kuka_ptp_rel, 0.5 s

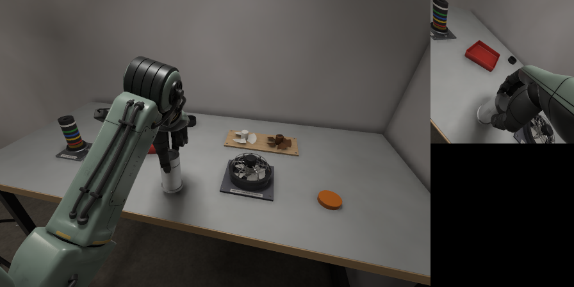R joints -27 -6 137 17 -97 -22, 378 239 977, 0 0 -100, 56 83 0, 44, tips 19 21 149, 31 84 150, 8 85 150, -13 49 72. Torso joints 705. Base. Camera 213 -198 1312, 49 68 -54, 82 -58 1

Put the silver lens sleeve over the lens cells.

PTP_REL {A1 0.00, A2 0.42, A3 0.32, A4 0.03, A5 -0.71, A6 0.22}
GRIP(28.9)
SET_thumb({thumb_x 0.7, thumb_y 1.5, thumb_z -0.3})
SET_ring({ring_x 0.0, ring_y 1.2, ring_z -3.5})
SET_torso({t1 9.8})
